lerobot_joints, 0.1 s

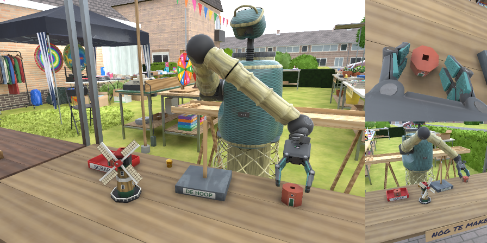R joints 117 -6 57 105 -120 -75 127, 717 231 57, 78 -9 -62, -11 -99 0, 74. Torso joints 461. Camera 1470 169 437, -89 -37 -25, -38 92 -2
{"j1.pos": 117.3, "j2.pos": -6.1, "j3.pos": 57.3, "j4.pos": 105.0, "j5.pos": -120.3, "j6.pos": -74.7, "j7.pos": 127.0, "grip.pos": 66, "t1.pos": 460.5}

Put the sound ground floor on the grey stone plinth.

{"j1.pos": 115.1, "j2.pos": -6.7, "j3.pos": 56.4, "j4.pos": 102.1, "j5.pos": -120.6, "j6.pos": -75.3, "j7.pos": 127.3, "grip.pos": 66, "t1.pos": 460.7}
